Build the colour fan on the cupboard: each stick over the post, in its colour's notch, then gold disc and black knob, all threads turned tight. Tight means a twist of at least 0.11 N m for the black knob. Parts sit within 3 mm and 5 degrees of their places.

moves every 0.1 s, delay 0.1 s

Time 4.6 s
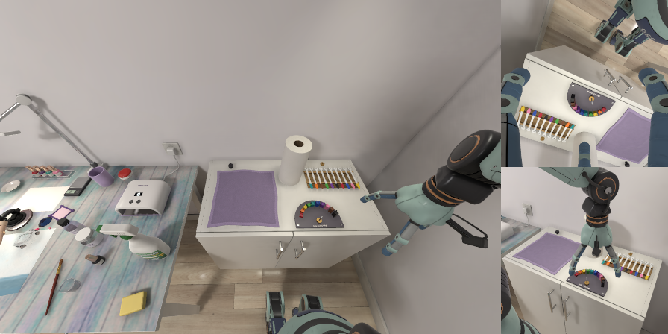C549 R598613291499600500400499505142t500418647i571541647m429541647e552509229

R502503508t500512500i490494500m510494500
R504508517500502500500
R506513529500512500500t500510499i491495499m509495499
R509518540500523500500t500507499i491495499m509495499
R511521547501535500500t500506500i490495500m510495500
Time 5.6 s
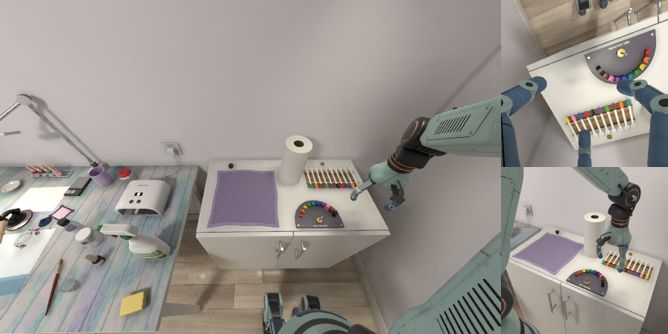C549 R605628323499600499441500581093t500440646i545526647m455526647e569517260

R509518540501551499500t500509500i490494500m510494500
R509517539501550500500t500509500i490494500m510494500
R509517539501551500500t500511500i490494500m510494500
R508517539501550500500t500512500i490494500m511494500
R508518540501549500500t500512500i489494500m511494500
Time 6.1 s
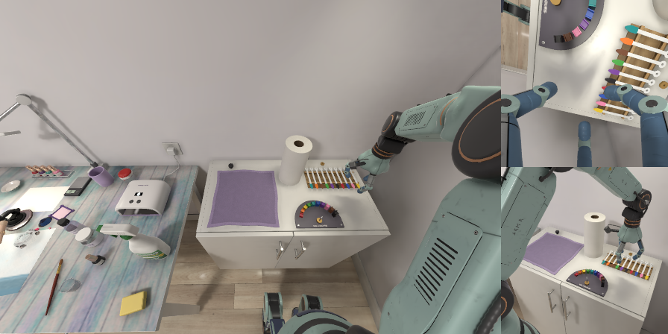C549 R610638345500600499533501594061t500455647i530518647m470518647e577530279

R509520542501550499500t500512500i489494500m511494500
R510523545501550499500t500512500i490494500m510494500
R510527545502548500500t500512500i495497500m505497500
R508532536502539500500t500512500i496498500m504498500
R506534525501529500500t500501499i496498498m504498498
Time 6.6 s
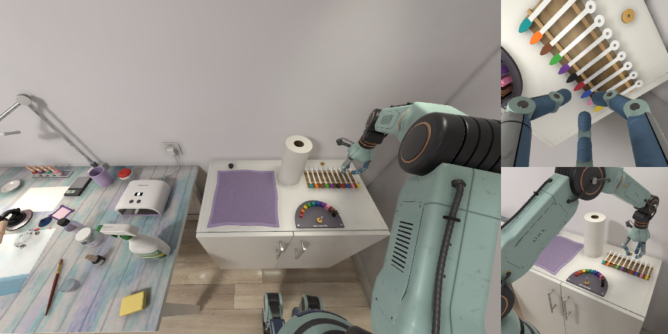C549 R614650369500600499596501530026t500474647i516510647m484509647e584551296

R503528513501517500500t500500499i495497498m504497498
R501520504501507499500t500502499i498499499m502499499
R500509500t500505500i499499500m501499500
R500502500
hold
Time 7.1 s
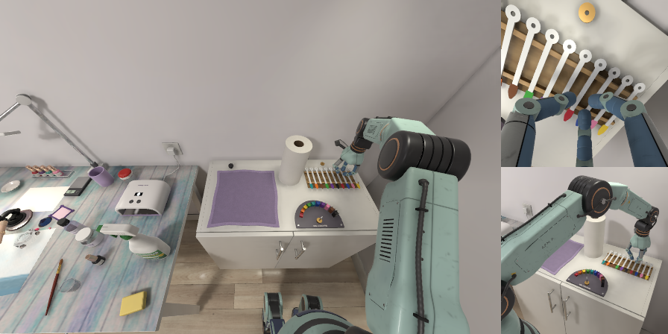C549 R616663376500600500600500501016t500480646i512507645m488507646e586563303

Rt500502501i502501501m498501501
R500501500t500501500i499500500m501500500
R502506500i499500500m501500500
R503512499i502501500m498501500
R503518500t500500501i502501501m498501501
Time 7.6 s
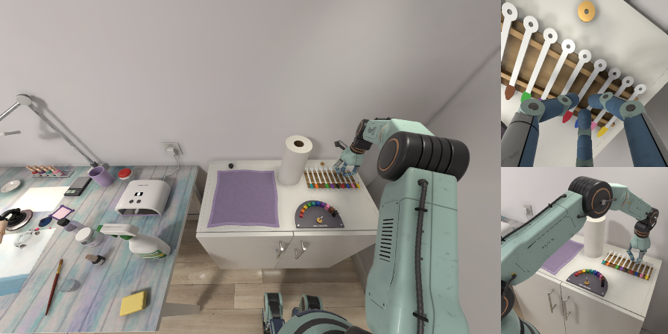C549 R616665376500600500600500501014t500483646i512507646m488507646e586563303

R501520500500500501500
R500515500
R500510500
R500505500
hold
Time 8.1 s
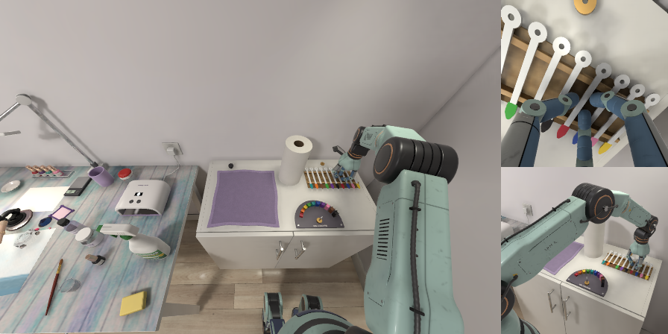C549 R617673376499600500600501501017t500483647i514508647m486508647e587568305

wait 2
Rt500506500i495497500m505497500
hold
Rt500506500i495497500m505497500
Rt500500499i494496499m500499499
Ri494496499
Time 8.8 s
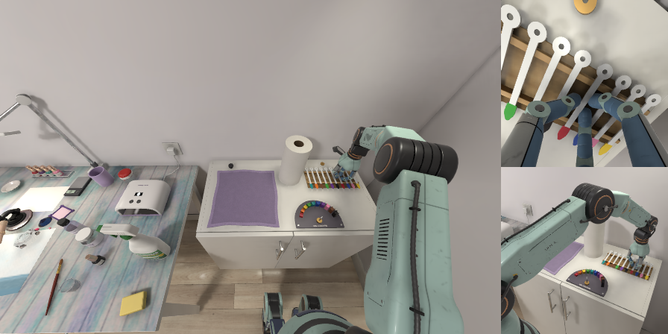C549 R617673376500600500600500501011t500486648i511507648m489507648e587568305

Ri494495499
Rt500507498i498497498m505497498
hold
R500497500m504497499
R500493500m501497499
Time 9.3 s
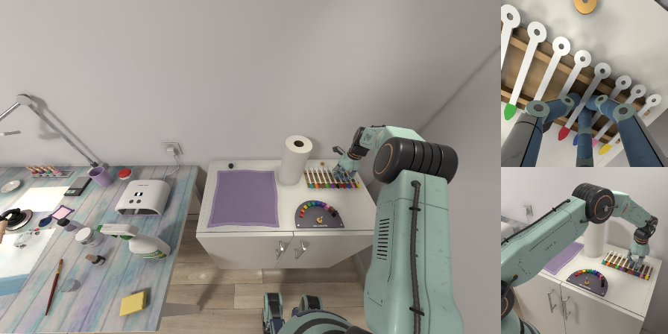C549 R617673376499600500600501501007t500486648i507506647m491507646e587568305

R499484499500495500500i498497498m502497499
R498473498500486500500i498499499
R492471492500473500500
R482479483500460500500t500504501i497498501m503499501
R476489477499453499500
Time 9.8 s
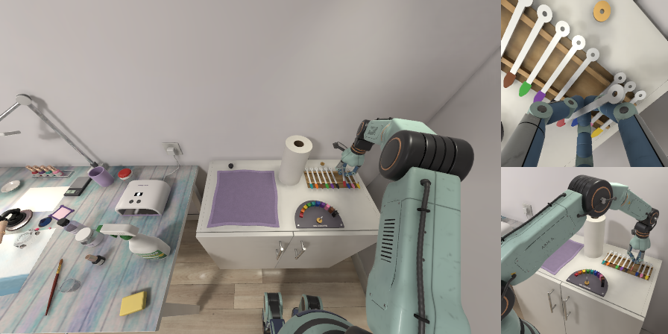C549 R615663374500600500597500523001t500491646i507504646m492504646e585560302

R475495476499449499500t500505500m504498500
R477499478499450500500t500503497i496498497m503498497
R478501480499450500500t500503497m503498497
R479501480499449500500t500505498i494496497m505497498
R479500480499449500500
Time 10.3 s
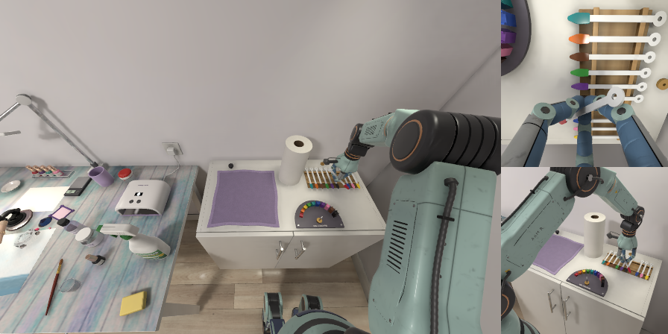C549 R602660362500600500540500592000t500492647i506504647m493504647e578546295

R480500481499449500500m505497498
R481500482499450500500
R480500482499450500500
R480500482500450500500
R480500482500449500500
